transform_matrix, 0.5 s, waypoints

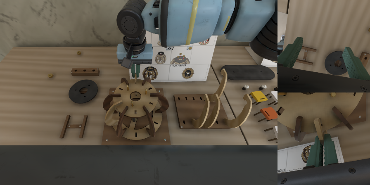R 502 12 170, 0 0 -100, 0 100 0, 5. L 395 425 279, -2 21 -98, 100 5 -1, 76. Base. Head 0 57. Camera 177 0 534, 54 0 -84, 0 -100 0
right matrix: -1.000 -0.002 0.000 0.502 -0.002 1.000 -0.002 0.012 0.000 -0.002 -1.000 0.170; gripper: 0.005
left matrix: -0.043 0.999 -0.019 0.395 0.977 0.045 0.208 0.425 0.209 -0.009 -0.978 0.279; gripper: 0.076
base: 0.000 0.000 0.000
head: -0.001 0.995

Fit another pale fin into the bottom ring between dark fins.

right matrix: -1.000 -0.003 0.000 0.502 -0.003 1.000 -0.009 0.013 0.000 -0.009 -1.000 0.158; gripper: 0.000
left matrix: -0.042 0.999 -0.019 0.394 0.977 0.045 0.208 0.426 0.209 -0.009 -0.978 0.280
